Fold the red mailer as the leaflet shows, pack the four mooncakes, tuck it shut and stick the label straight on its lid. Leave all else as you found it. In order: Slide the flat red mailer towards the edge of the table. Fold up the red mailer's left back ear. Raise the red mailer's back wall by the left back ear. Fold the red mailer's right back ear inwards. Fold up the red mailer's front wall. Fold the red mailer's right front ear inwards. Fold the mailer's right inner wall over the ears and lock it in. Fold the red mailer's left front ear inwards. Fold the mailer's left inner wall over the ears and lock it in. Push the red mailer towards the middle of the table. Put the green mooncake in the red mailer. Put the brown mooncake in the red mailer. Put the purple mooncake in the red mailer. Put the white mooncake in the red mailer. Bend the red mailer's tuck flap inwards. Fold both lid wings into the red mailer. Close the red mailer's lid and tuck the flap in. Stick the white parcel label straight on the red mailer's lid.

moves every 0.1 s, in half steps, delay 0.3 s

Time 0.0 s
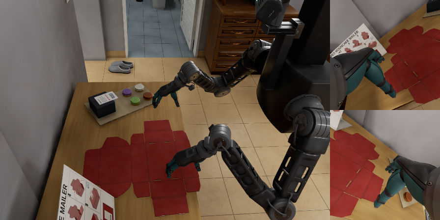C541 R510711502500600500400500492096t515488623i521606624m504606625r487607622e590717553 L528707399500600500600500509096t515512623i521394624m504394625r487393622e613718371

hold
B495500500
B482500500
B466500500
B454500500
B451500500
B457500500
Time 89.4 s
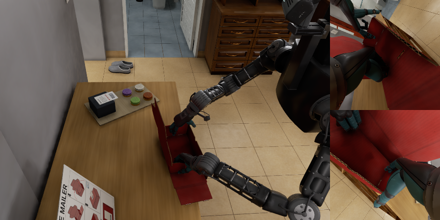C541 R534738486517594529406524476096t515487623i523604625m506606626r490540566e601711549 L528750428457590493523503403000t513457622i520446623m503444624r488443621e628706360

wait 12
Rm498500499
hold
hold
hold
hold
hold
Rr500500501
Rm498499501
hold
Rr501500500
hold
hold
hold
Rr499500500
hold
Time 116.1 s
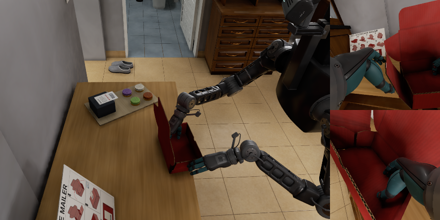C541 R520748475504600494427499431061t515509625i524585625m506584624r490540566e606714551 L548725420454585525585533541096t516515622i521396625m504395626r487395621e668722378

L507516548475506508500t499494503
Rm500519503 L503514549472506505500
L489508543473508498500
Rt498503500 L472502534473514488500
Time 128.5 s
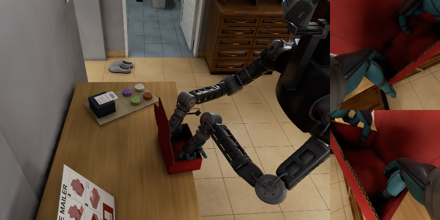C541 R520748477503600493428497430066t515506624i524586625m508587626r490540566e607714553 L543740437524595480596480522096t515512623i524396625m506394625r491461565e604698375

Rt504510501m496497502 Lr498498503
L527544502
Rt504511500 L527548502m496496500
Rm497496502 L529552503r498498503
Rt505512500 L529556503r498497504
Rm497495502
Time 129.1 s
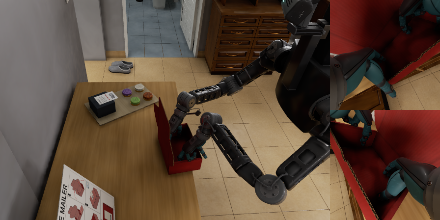C541 R521748476503600493429497430066t514506624i524586625m506588625r490540566e607714553 L543740437523595480596481522096t515512623i524396625m507393625r490461565e604698374

Rt505513500
Rt505514500m497494502 Lm495496499
Lr499497505
Rt505515500
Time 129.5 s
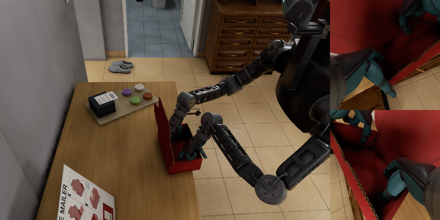C541 R520748476503600493429498430066t514506624i524586625m506587625r490540566e607714553 L543740437522595479596483523096t515512623i524396625m507393626r490460565e604699375

Rm497493502
Rt506516500 Lr498497505
Lm495498499
Rt506517500m497492502 L527550502
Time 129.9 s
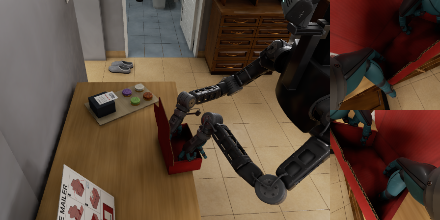C541 R521748476503600493429498430066t514506624i524586625m506588625r490540566e607714553 L543740437522595479596483523096t515512623i524396625m506392626r491460566e604699375

L523534498506502484500
Rt506518500m497491502 L515516497504502483500m495499499e498494496
L511504496503502484500m495501499
Rm497489502 L507496495501500490500m495503500
Rt506516499m497487501 L505498497498500493500m496504501r499498502
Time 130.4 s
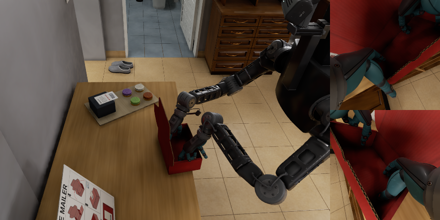C541 R521748477503600493429497430064t515508625i524586625m506589626r490540566e607714553 L544740437525594479595480522096t515512623i524396625m506389624r489459568e603698375

L505502497m496505501r500500499
Rm498486501 L508512496m496505501r501502497
Rt503508500m498485501 L513522498500498497500m497505501
Rt502505500m498485500 L517532499m497505501r501502497
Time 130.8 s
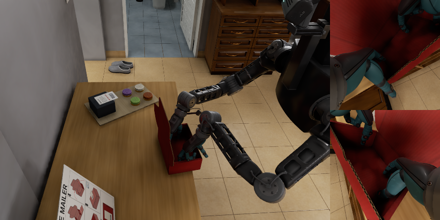C541 R521748477503600493429497430058t517514624i524586625m506589626r490540566e607714553 L544739437528593478595477521096t515512623i524396625m506390624r488457570e602697375

Rt501503501m498485500 L521540500m497504501
Rt500503501 L528548500m498503501
Rt499502501m498487500 L533552502r500500499
Rt498501500m498490500 L536554501m498500501
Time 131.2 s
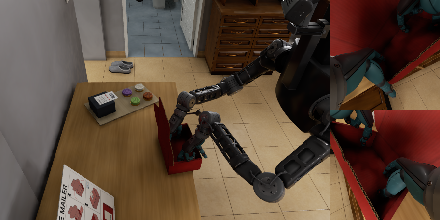C541 R520748476503600492429497430055t519515624i524586625m506585626r490540566e607714553 L543740437526594477596479521096t515512623i524396625m505395625r490460566e602697376

Rt497501500m498492500 Lm499498501
Rt496501500
Rt496500500m499494501 Lm499497500r499500501
Rt495500500m499495501 Lm499496499
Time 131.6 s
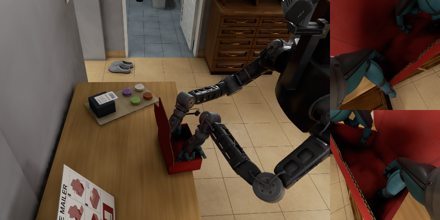C541 R520748476504600493428498430056t519512624i524586625m505581625r490540566e607714552 L542741437523594475596482521096t515513623i524396625m505397626r491460565e602698376

Rt495499500m500496501
R529554519t494498501m500497502 L536550501m499496499r498499501
R525544514t493498501m500498502 L528542500505498488500t500499500
R521534510504500495500t493497501m500499502 L523532501504500493500m499497499
R517526504501500498500t492496500m500500502 L516522500504500495500
R512518502t492495499 L508514499504500495500t500501500r499499500
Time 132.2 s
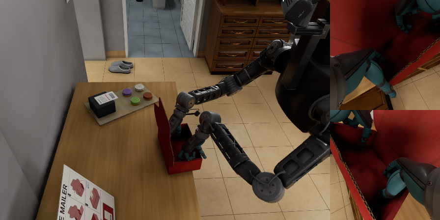C541 R520748476505600493428499431056t518512625i524586625m505581625r490540566e607714552 L543741437524594475596482522096t515512623i524396625m506394626r490460566e602698376

R504516501500500497500t492494499m501502501 L498514499504502495500
R494516500500502497500m502502501 L488514498504504495500m499499500
R483516501500506497500t501498500m502504501 L473514495504506495500
R472516502501510498500t501500500m501506501 L460514492502508494500m500501500
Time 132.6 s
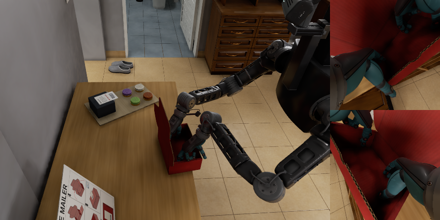C541 R520748475504600493427498431060t511508624i524586625m505580625r490540566e606714551 L542741437522594474596483521096t515513623i524396625m505392625r490460565e602697376

R465516504501510498500t502502500m500509502 L450512491501510496500t500497501m501502500e483484504
R462514505501510498500m500510502 L447512492503512497500r500498503
R463514503501512498500t501504500m500511502 L447512492503512497500t501496501
R466516503501512498500m500511502 L451512493503512497500t501496501r500498503
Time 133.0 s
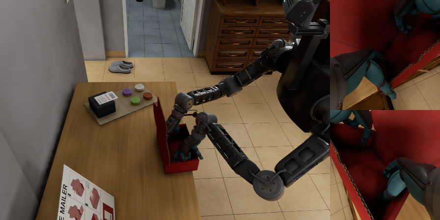C541 R514748475504600493423498436062t514505624i524586625m507579625r490540566e603713548 L533741436521594473597482515096t514515622i524396625m506393625r489460564e599695377

R472516502501510498500t501503500m499512502 L460512495503510497500
R477516502t501503500m499511502 L470512495503506497500t501497501r500499503
R487516502501504498500t501503500 L481512497503504497500
R495516503m498507501 L490502499t502498501
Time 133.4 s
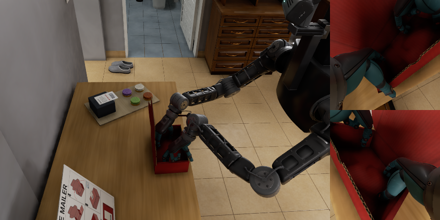C541 R507748475503600492419498441062t515507624i524586625m507584625r490540566e599711544 L524741435520594472598482508096t514512623i524396625m506394625r490459566e596692379

L500464503r500500501
R503510503501502496500m498503501 L507422504
R507482501m498502501 L512404495500500500500t500501500r500501498e487466481
R511446499m498500501 L521408478
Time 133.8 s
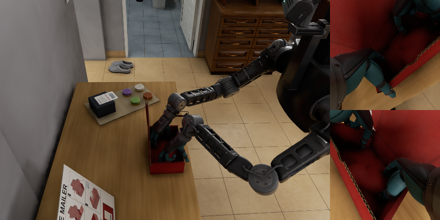C541 R505748475502600492418497442064t515509624i524586625m507590626r490540566e598711543 L522738434520594472598480506096t516511623i524396625m506394625r490459568e595691379

R510406498t500499500m500496499 L531416461502500501500
R507392504502496501500m501494499 L536428452505502504500t499501500
R509408521508484506500 L533446455511506515500
R513438537512470513500t500499500 L527462465516510524500
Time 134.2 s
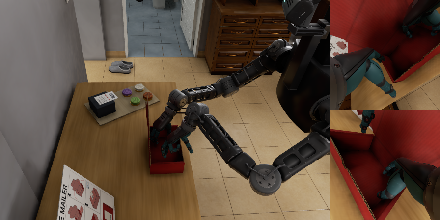C541 R507734475503600492418498443062t515510624i524586625m505589626r490540566e597709544 L527716429519594473598482505096t515512623i524396625m506394625r490460566e594685373

R517470545515462516500 L523472473519512527500
R517490545516460519500 L519476477519514527500
R514496546514460517500 L517476477519514527500
R513498550514460517500 L518476476521512528500
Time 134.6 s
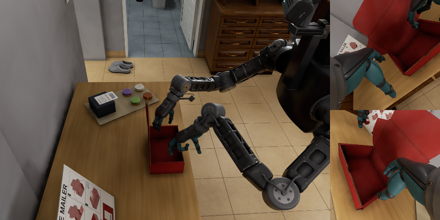C541 R509723482495600500430497428062t515509624i524586625m506586626r490540566e594705552 L532708423503598482600497498096t515512623i524396625m506394625r490460566e605684358

R510502566516462519500 L518478476521512528500
R507506582515466516500 L518478476521512528500
R491510600511482509500 L517478477519512530500
R477514611 L517478477519512530500
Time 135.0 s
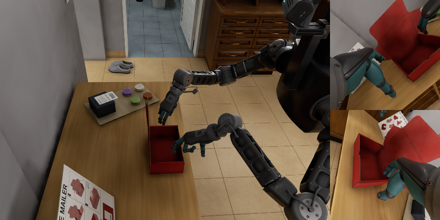C541 R511722496478597509457499410062t515509624i524586625m506586626r490540566e598703564 L535702417478598499597521488096t515512623i524396625m506394625r490460566e620682345

R470516616500506500500 L516478475521512528500
R470516616500508500500 L515480476519512527500
R471518617500510500500 L513484482516510521500
R469516618500510500500 L509490489511508515500
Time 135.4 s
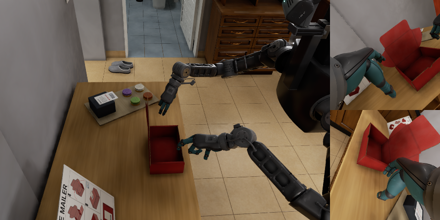C541 R507724516475596511461500408062t515509624i524586625m506586626r490540566e603699576 L537697413461591514590541485096t515512623i524396625m506394625r490460566e637676334

R469516618500508500500 L504494495506504508500
R470516616503508500500
R470516616503510500500
R471516612500510500500
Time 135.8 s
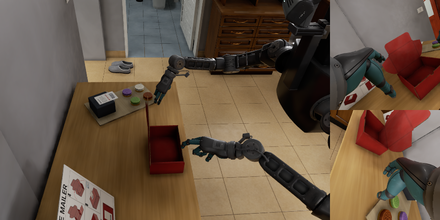C541 R501728545475596512454499411062t515509624i524586625m506586626r490540566e606695582 L539694411451584524583553484096t515512623i524396625m506394625r490460566e646670330

R476512590500506500500
R484508562502504501500
R491504532
hold
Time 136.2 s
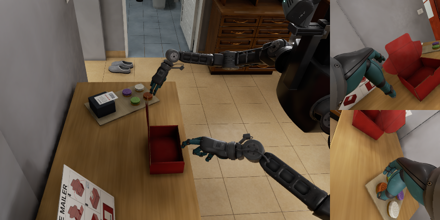C541 R495731566476596514449500414062t515509624i524586625m506586626r490540566e605692585 L539695411451584524583553484096t515512623i524396625m506394625r490460566e646670330

hold
hold
hold
hold
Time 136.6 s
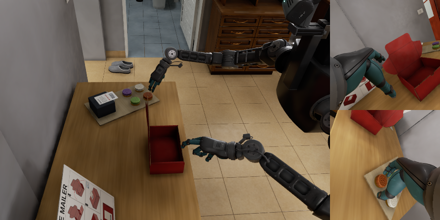C541 R495731568476596514449500414062t515509624i524586625m506586626r490540566e605691585 L539695411451584524583553484096t515512623i524396625m506394625r490460566e646670330

R497500497 L499500502
hold
L497500500
hold
R500502500
hold
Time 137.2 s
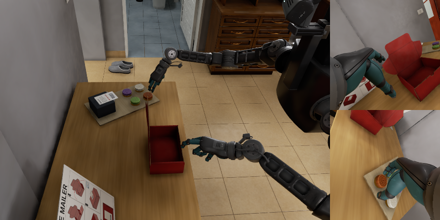C541 R494731568476596514449500414062t515509624i524586625m506586626r490540566e604691584 L539694411451584524583553484096t515512623i524396625m506394625r490460566e646670330

hold
hold
hold
hold
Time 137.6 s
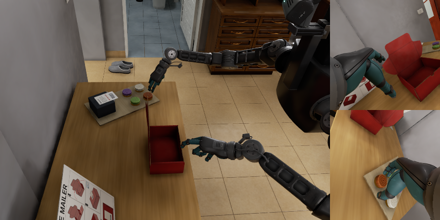C541 R494731568476596514449500414062t515509624i524586625m506586626r490540566e604691584 L539695411451584524583553484096t515512623i524396625m506394625r490460566e646670330

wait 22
B501500501
B510500506
B525500516
B539500525
B546499530
B542498527
B530498519
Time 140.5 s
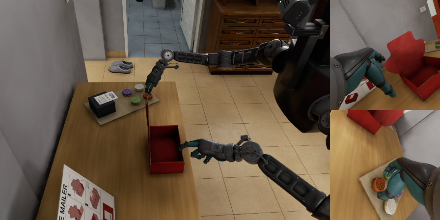C541 R478731558475596513453500412062t515509624i524586625m506586626r490540566e591691581 L530695404450584521584553488096t515512623i524396625m506394625r490460566e643670329

hold
L509504502500500500500
L509504502
hold
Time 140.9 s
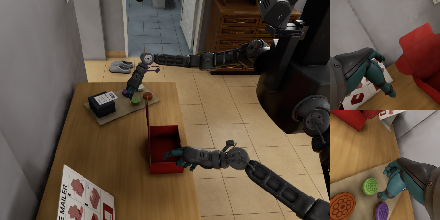C541 R461731549475596512458500409062t515509624i524586625m506586626r490540566e571691576 L521694397449584519584553492096t515512623i524396625m506394625r490460566e637670328

hold
hold
hold
hold
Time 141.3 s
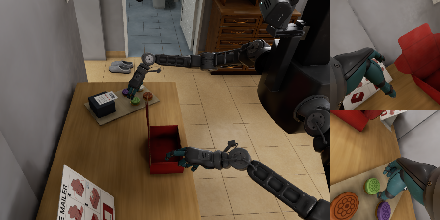C541 R463731549475596512457500410062t515509624i524586625m506586626r490540566e572691576 L523694398449584519584553492096t515512623i524396625m506394625r490460566e638670328

hold
hold
hold
hold
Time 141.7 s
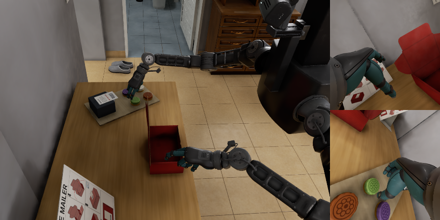C541 R464731549475596512457500410062t515509624i524586625m506586626r490540566e572691576 L523695398449584519584553492096t515512623i524396625m506394625r490460566e638670328

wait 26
Rt500496501i500505501m500502500r500500503
Rt500489501i499509501m500508501r500499519
Rt500483499i498515499m499515500r498520547
Rt500484498i498514498m498517499r497554551
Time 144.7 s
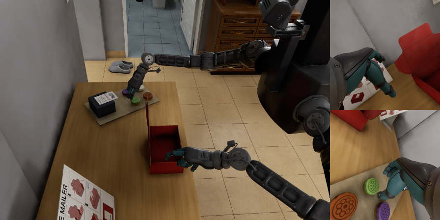C541 R464731549475596512457500410062t515509624i524586626m506586626r490540566e572691576 L523695398449584519584553492096t515512623i524396625m506394625r490460566e638670328

Ri498510498m498513499r498559534
Rr500542509
Rm500502500r500521499
Rr500511498
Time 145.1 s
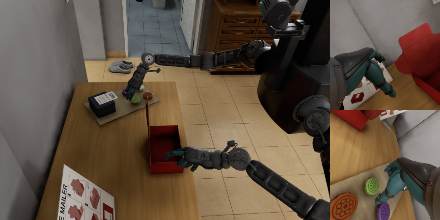C541 R464731549475596512457500410096t515490624i522603625m505602626r487573621e572691576 L523695398449584519584553492096t515512623i524396625m506394625r490460566e638670328

hold
hold
hold
hold
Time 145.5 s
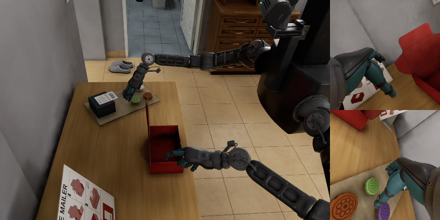C541 R464731549475596512457500410096t515488623i521606624m504606625r487606622e572691576 L523695398449584519584553492096t515512623i524396625m506394625r490460566e638670328

hold
Li499498499r500501502
Li498498499m499500500r500503518
Li498498499m498500500r498481546
Lr498447552
Li499497499r498434533
hold
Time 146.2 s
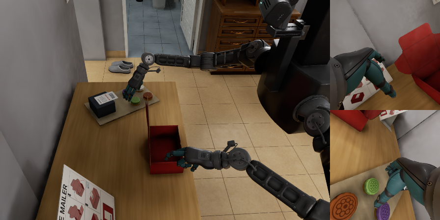C541 R464731549475596512457500410096t515488623i521606624m504606625r487607622e572691576 L523695398449584519584553492096t515512623i522397625m505394625r489454602e638670328

Lr500480498
Lr500493498
hold
Rt500509501i500487501m500490500r500490500 Lt500486501i500509501m500511500r500509500
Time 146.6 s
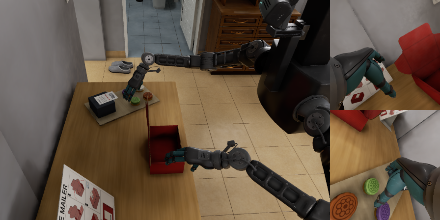C541 R464731549475596512457500410096t515488623i521606624m504606625r487607622e572691576 L523695398449584519584553492096t515512623i521395624m504394625r488395622e638670328

Rt500511501i500484501m500488500r500488500 Lt500483501i500512501m500513500r500512500
Rt500515501i500487500m500488500r500489500 Lt500486500i500513500m500513500r500512500
Rt500511500i500496500m500489500r500490500 Lt500488500i500511500m500513500r500511500
Rt500506500i500497500m500495500r500495500 Lt500486500i500512500m500512500r500512500
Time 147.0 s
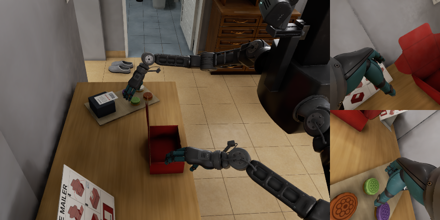C541 R464731549475596512457500410081t515497624i521591625m504596625r488597622e572691576 L523695398449584519584553492078t515498624i521405626m504405625r488404622e638670328

Rt500501500i500499500m499500500r500495500 Lt500487500i500512500m500512500r500512500
Rt500506500i500495500m500499500 Lt500496500i500511500m500511500r500512500
Rt500501500i500499500m500498500 Lt500498500i500505500m500505500r500505500
Rt500506500i500497500 Lt500498500i500504500m500504500r500505500
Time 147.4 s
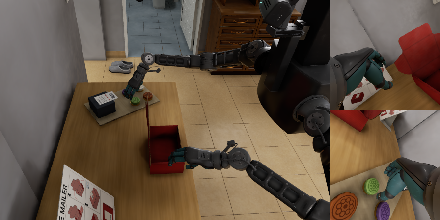C541 R464731549475596512457500410069t515505624i521588625m504590625r488590622e572691576 L523695398449584519584553492052t515485624i521418625m504418625r488417622e638670328

Rt500498500i500501500
Rm500499500 Li500502500m500501500
Lt501489499i500508499m500504500
Lt500497500i500502500m500501500
Lt500501500i500498500
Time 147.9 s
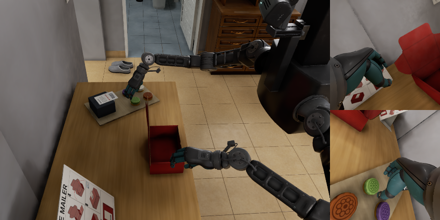C541 R464731549475596512457500410064t515508624i521586625m504588625r488588622e572691576 L523695398449584519584553492042t515482624i521426625m504425625r488425622e638670328

R503508500
R507530501
R512550502
R510558501
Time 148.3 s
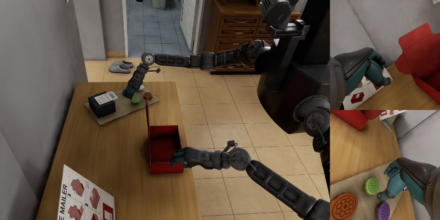C541 R464732549475596512457500410065t515506624i521587625m504587625r488588622e572691576 L523695398449584519584553492038t515479624i521426625m504426625r488425622e638670328

R506554500
R500542500
R500528500
R500514500
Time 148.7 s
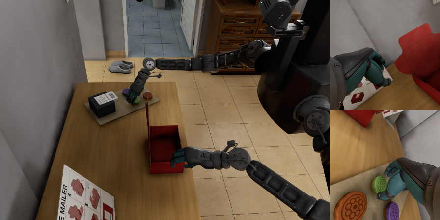C541 R466743550475596512457500410065t515506624i521587625m504587625r488588622e574695575 L523695398449584519584553492040t515480624i521426625m504426625r488425622e638670328

hold
Ri500501500
hold
Rt500505500i500495500m500495500r500495500
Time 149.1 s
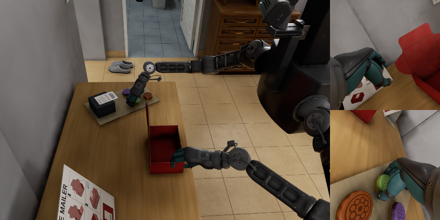C541 R465746550474596511457499410065t515506624i521586625m504587625r488588622e574696574 L523695398449584519584553492040t515480624i521426625m504426625r488425622e638670328

Ri500494500
Rt500505500m500495500r500495500
Rt500499500i500494500m500495500r500495500
Rm500495500r500495500
Ri500499501m500495500r500495500
